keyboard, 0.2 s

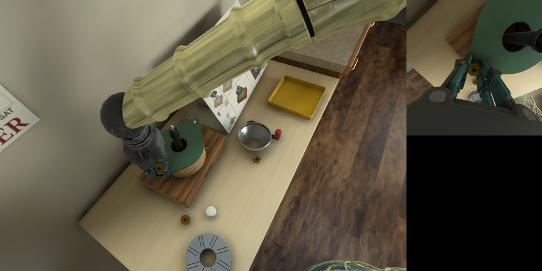R -185 534 274, 0 100 2, 99 0 13, 22. Camera 675, -9 82 57, 99 12 0

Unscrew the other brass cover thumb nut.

> q26 x22
